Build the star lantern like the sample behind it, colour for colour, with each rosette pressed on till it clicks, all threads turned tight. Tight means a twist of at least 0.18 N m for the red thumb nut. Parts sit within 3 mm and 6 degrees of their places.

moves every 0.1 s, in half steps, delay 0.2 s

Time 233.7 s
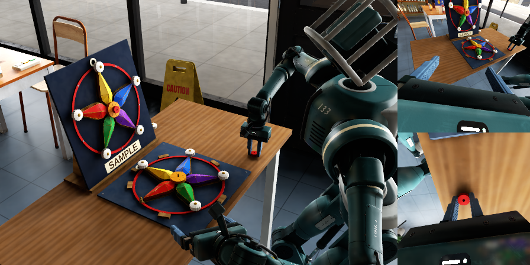C531 R550740599499600500409499542025e594662656 L496669430459535584591513539110e584685397

R500484500
R498464500
R491434496500494500500
R479416490500486500500e488472501
R458424479500476500500e457482491
R436444469500466498500
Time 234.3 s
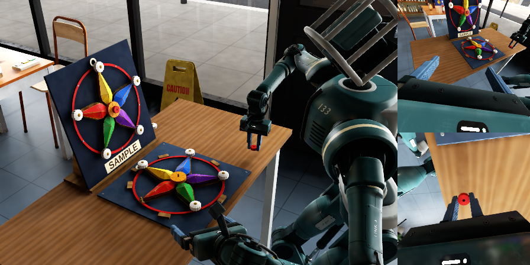C531 R549730598499600500408499539025e595660656 L496669431459535584591513539110e584685397

R421472460500462498500
R414490456500460500500
R412500456500460502500
R412502456500460502500
R412502456500462502500
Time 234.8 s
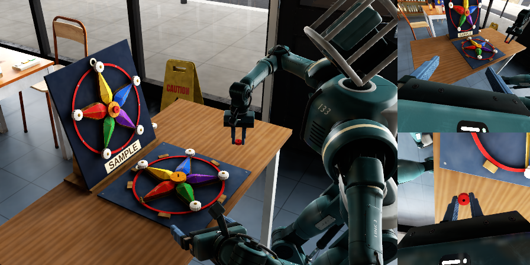C531 R531720589500600500400500508025e577659651 L496669431459535584591513540110e584685397

R412500456500462500500
R412500456500460500500e430494444
R412500456498460502500e435496441
R410500457498460502500
R412502456500462500500
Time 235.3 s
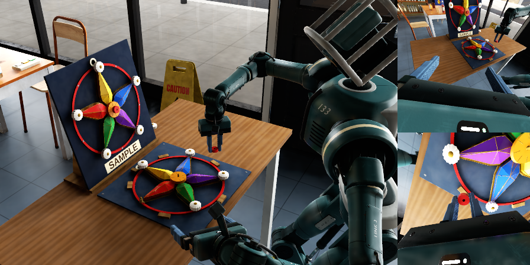C531 R508720577500600500404500472025e557660637 L496669431459535584591513540110e584685397

R412502456500460502500
R412502456500462502500
R412502454500464502500
R416506454500468502500
R438514461500480502500
